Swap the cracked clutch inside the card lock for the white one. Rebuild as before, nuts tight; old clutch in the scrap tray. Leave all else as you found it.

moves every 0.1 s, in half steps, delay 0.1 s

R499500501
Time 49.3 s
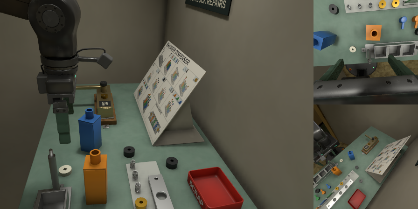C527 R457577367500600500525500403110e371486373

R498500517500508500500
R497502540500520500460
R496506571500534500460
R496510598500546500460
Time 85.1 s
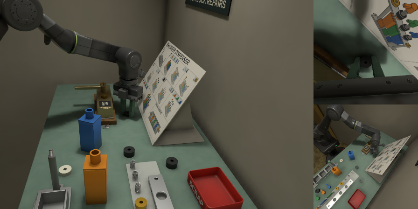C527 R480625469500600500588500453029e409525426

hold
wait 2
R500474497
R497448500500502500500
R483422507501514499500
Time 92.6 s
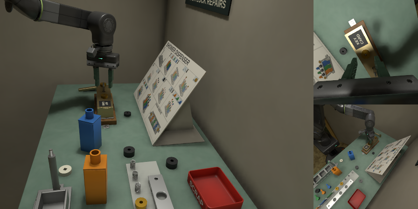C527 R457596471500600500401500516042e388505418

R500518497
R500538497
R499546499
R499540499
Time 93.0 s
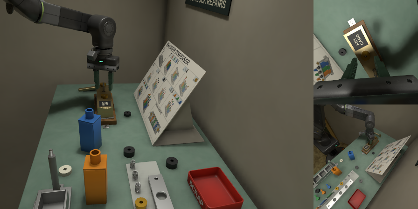C527 R457600471500600500401500516042e389506419

R499530499
R500520497501500501460
R498510496501500501460
R498504496500500500460
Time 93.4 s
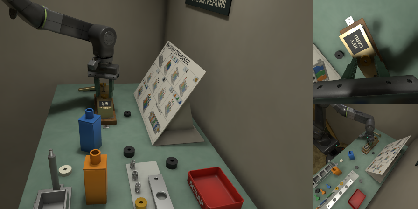C527 R457607471500600500401500515042e391508421

R499498499
R499498499500500500468
hold
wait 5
R499498499501470499500
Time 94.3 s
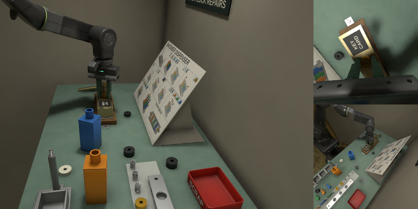C527 R457608471500600500401500515025e391508421

R499498499501436499500
R499498499500406500500
R499498499500388500500
R499498499501380501500
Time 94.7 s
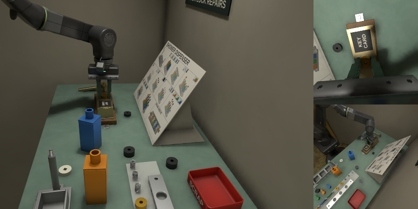C527 R457608471500600500403500475025e391508421

R499498499501378501500
R499498499501378501500
R499498499501378501500
R499498499501378501500
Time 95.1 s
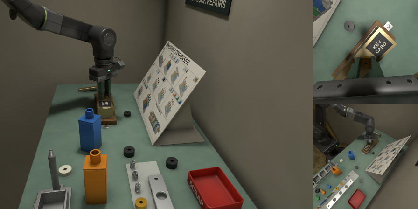C527 R457608471500600500458500409025e391508421

R497498497501378501500
R497498497500380503500
R497498497499380501500
R497498497499378501500
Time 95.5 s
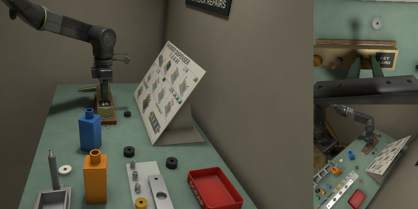C527 R457608471500600500544500410025e391508421

R497498497500378500500
R497498497500378500500
R497498497499378501500
R498498496499378501500
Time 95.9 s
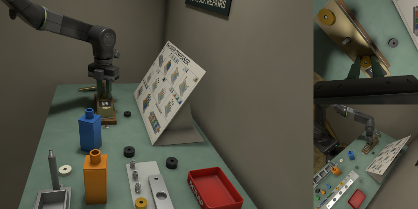C527 R457608471500600500598500478025e391508421

R498498496500378500500
R498498496500378500500
R500498497499378501500
R500498497499378501500
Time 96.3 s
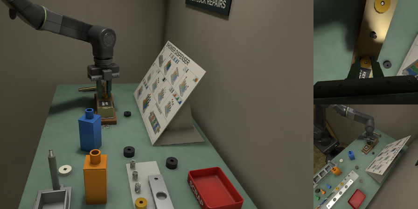C527 R457608471500600500578499563025e390508421

R500498497500378500500
R500498497500378500500
R500498497500382500500
R500498497500398500500
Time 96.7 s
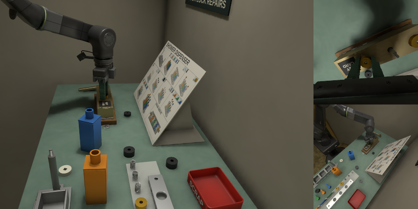C527 R457608471500600500489500599025e391508421

R500498497500420500512
R499498499500454500500
R499498499500482500500
hold
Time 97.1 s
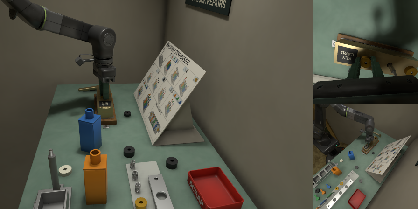C527 R457608471500600500445500583028e391508421

R500498497
hold
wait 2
R499498499500532500500
R499498499500566500500
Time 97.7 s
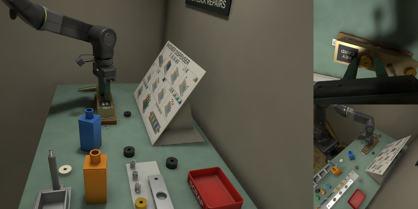C527 R457608471500600500443500582037e391508421

R499498499500594500500
R497498497500612500500
R497498497500620500500
R499496499500622500500
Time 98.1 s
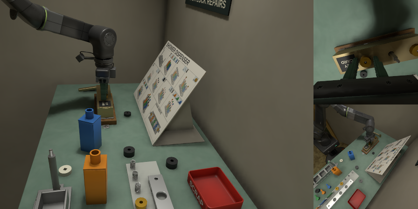C527 R457608471500600500503500600037e391508421

R500498497500622500500
R500498497500622500500
R499498499499622499500
R499498499499622499500
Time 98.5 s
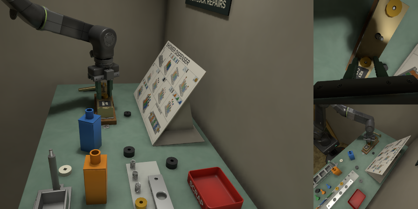C527 R457608471500600500580500560037e391508421

R497498497500622500500
R498498496500622500500
R500498497500622500500
R499498499500622500500
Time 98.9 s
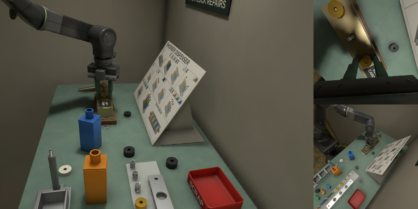C527 R457608471500600500597500475037e391508421

R499498499500622500500
R499498499500622500500
R500498497500622500500
R498498496500624500500
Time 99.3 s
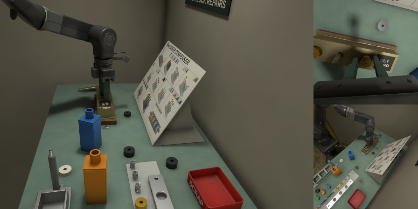C527 R457608471500600500541500409037e391508421

R497498497501624499500
R499498499499622499500
R499498499500622500500
R499500499500622500500
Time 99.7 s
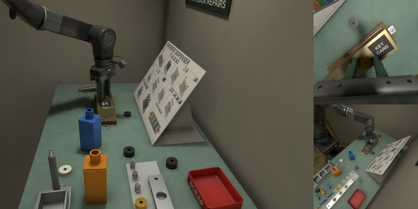C527 R457608471500600500453500412037e391508421

R498498496500622500500
R500498497500618500500
R499498499500604500500
R499498499499582499463
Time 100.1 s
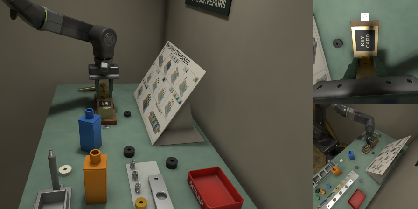C527 R457608471499600500401499490037e391508421

R499498499499546499500
R499498499501516499500
hold
hold
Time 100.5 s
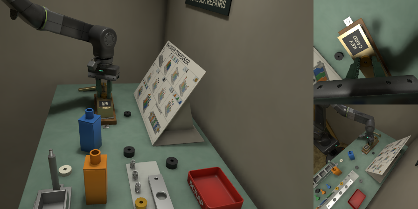C527 R457608471500600500402500519026e391508421

hold
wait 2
R498498496500468500500
R498496496500434500500
R498496496500406500500
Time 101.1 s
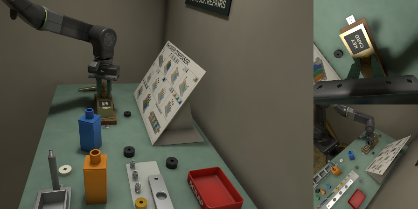C527 R457608471500600500400500503025e391508421

R498496496500388500500
R498496496500380500500
R500496497500378500500
R500496497500378500500
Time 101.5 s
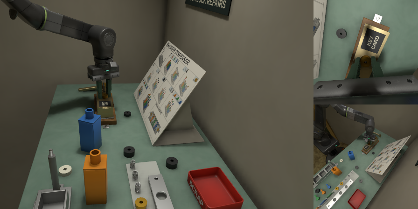C527 R457608471500600500429500430025e390508421

R500496497501378501500
R500496497501378501500
R500496497500378500500
R500496497500376500500
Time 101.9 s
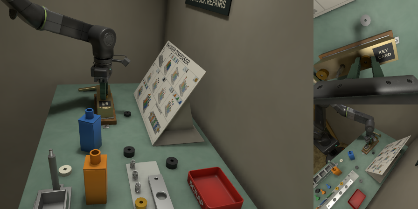C527 R457608471500600500510500401025e391508421

R499496499500376500500
R499496499500378500500
R500496500500378500500
R499496499500378500500
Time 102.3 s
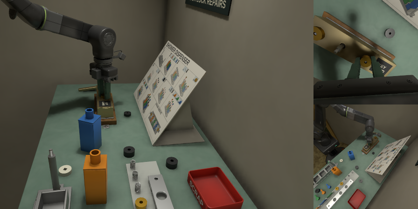C527 R457608471500600500590500456025e390508421

R499496499500378500500
R499496499500378500500
R499496499499376501500
R499496499499376501500
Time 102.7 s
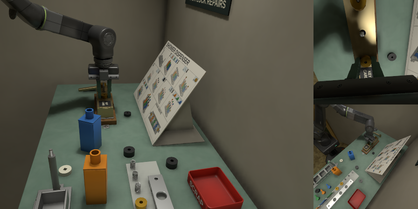C527 R457608471500600500590500543025e390508421

R499496499500378500500
R497496500500378500500
R497496500499378501500
R496496499499378501500
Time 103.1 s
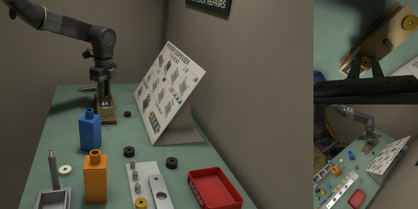C527 R457608471501600500534500594025e390508421

R497496497499380501500
R497496497500396500500
R497496497500418500512
R497496497499454501500
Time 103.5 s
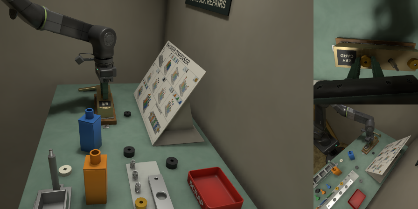C527 R457608471500600500455500590025e390508421

R497496497499484501500
hold
R497498497500500500500
hold
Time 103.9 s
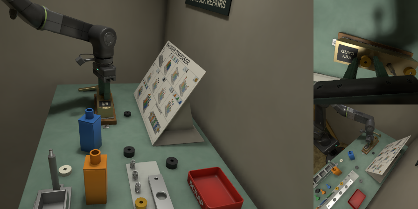C527 R457607471500600500444500583037e390508421

hold
hold
hold
R499498499500532500500
R499498499500566500500
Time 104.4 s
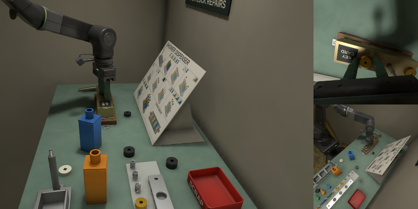C527 R457608471500600500444500583037e391508421

R500498497500594500500
R498496496500610500500
R497498497501620499500
R499498499501622499500
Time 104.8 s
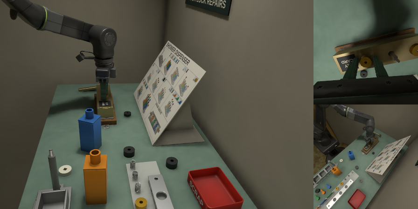C527 R457608471500600500503500600037e391508421

R499498499500622500500
R500498497500622500500
R500498497500622500500
R499498499500622500500
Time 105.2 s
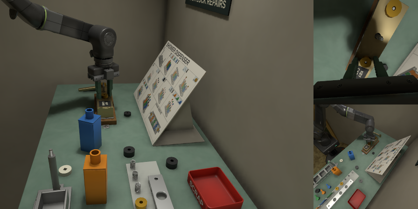C527 R457608471500600500580500560037e391508421

R499498499500622500500
R497498497500622500500
R498498496500622500500
R499498499500622500500
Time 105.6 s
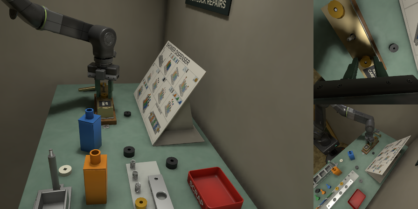C527 R457608471500600500597500475037e390508421

R499498499500622500500
R499498499500622500500
R498498496500624500500
R500498497500624500500
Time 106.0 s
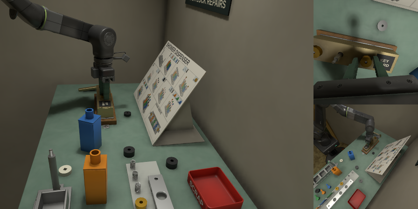C527 R457608471500600500541500409037e391508421

R499498499500622500500
R499498499500622500500
R497498497500622500500
R500498497500622500500
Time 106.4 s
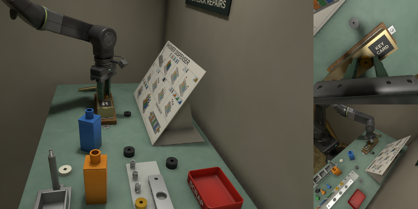C527 R457608471500600500453500412037e391508421

R500498497501622499500
R499498499500620497500
R497498497500604500500
R499498499500580500463
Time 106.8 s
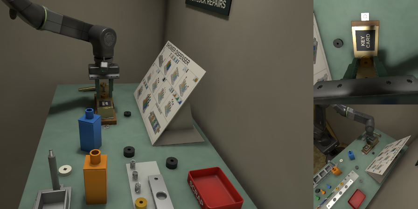C527 R457608471500600500400500490037e391508421

R500498497500546500500
hold
hold
hold
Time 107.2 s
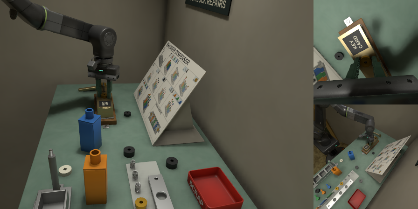C527 R457608471500600500402500519025e391508421

hold
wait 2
R499498499500470500500
R499498499500436500500
R499498499500406500500
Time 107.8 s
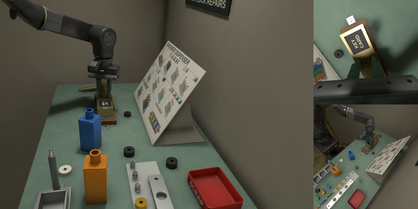C527 R457608471500600500400500504025e391508421

R499498499500388500500
R499498499500380500500
R500498497501378501500
R500498497501378501500
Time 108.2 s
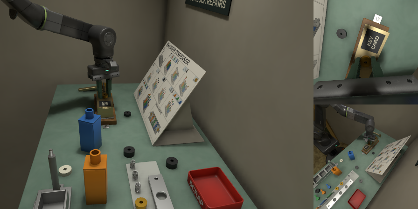C527 R457608471500600500429500430025e391508421

R500498497500378500500
R499498499500378500500
R499498499500378500500
R499498499500376500500
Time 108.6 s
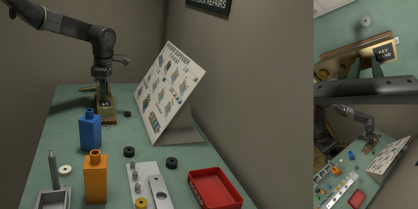C527 R457607471500600500510500401025e390508421

R499498499500376500500
R499498499500378500500
R499498499500378500500
R499498499499378501500
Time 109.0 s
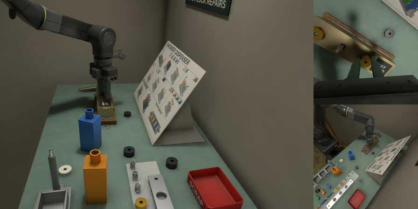C527 R457607471500600500590500456025e390508421

R499498499499378501500
R499498499500378500500
R499498499501378501500
R499498499500378500500
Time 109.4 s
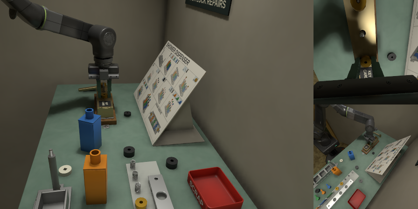C527 R457607471500600500595500532025e390508421

R499498499500376500500
R499498499500376500500
R499498499500378500500
R499498499499378501500
